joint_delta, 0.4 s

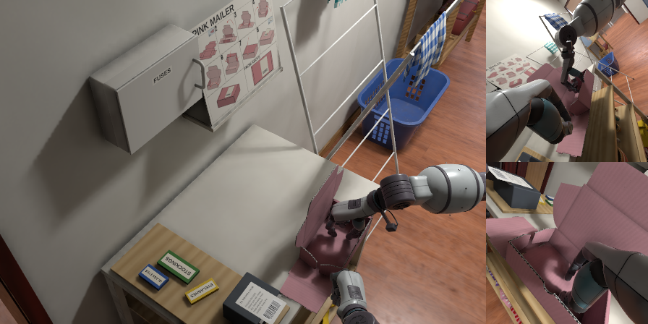R joints 26 37 -41 118 18 -66 30, 547 -96 803, 3 0 -100, 93 38 3, 13, tips 20 33 152, 24 79 153, 8 54 90. L joints 37 68 -70 131 -8 -24 43, 450 130 868, 43 -17 -89, -48 79 -38, 0, tips 22 -49 151, 25 -66 152, 8 -54 88. Torso joints 543. Base. Camera 249 826 2094, 41 -55 -73, -80 -60 0

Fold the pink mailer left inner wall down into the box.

R494499498488487521499491t502507500i500499500m500500494 L582500411521542438325508t500511503i498488503m500500505 T499 B500500500
